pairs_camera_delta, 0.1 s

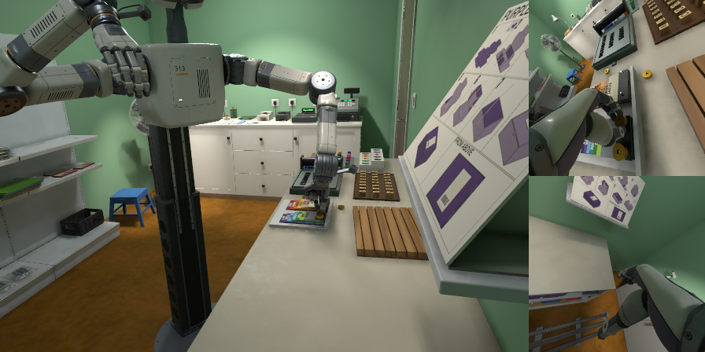R -281 -183 755, 5 95 29, 64 20 -74, 96, tips 15 -12 123, 21 106 124, 4 106 125, -13 107 122, -28 104 102. L 207 120 1295, 5 95 30, 14 29 -95, 16, tips 15 -32 124, 23 -65 125, 6 -62 124, -10 -43 56, -22 -42 51. Base. Camera 559, -5 -95 -29

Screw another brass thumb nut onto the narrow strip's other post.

R: position x=+0 y=+0 z=+1 | L: position x=+2 y=-1 z=+1 rotation rx=+0.7 ry=+15.7 rz=+4.9 grip=-15 thumb thumb_x=+1 thumb_y=-23 thumb_z=-8 index index_x=-1 index_y=+12 index_z=-4 middle middle_x=+0 middle_y=+8 middle_z=-4 ring ring_x=+0 ring_y=+0 ring_z=+0 little little_x=+0 little_y=+0 little_z=+0 | base forward=+0 left=+0 turn_left=+0.0
